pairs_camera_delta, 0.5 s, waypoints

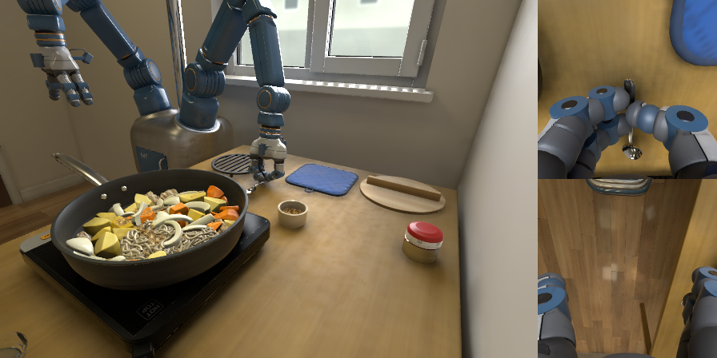R -533 -221 718, -2 91 42, 85 23 -47, 115, tips 0 -72 116, 15 70 117, -15 70 117. L -8 -6 799, -9 96 28, 87 22 -45, 0, tips 0 10 108, 15 -8 111, -15 -8 111. Camera 353, 2 -91 -42

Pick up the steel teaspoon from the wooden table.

R: position x=+0 y=+0 z=+0 | L: position x=+22 y=-53 z=-45 rotation rx=+9.5 ry=+8.1 rz=-5.6 thumb thumb_x=+0 thumb_y=-4 thumb_z=-4 index index_x=+0 index_y=+4 index_z=-3 middle middle_x=+0 middle_y=+4 middle_z=-3
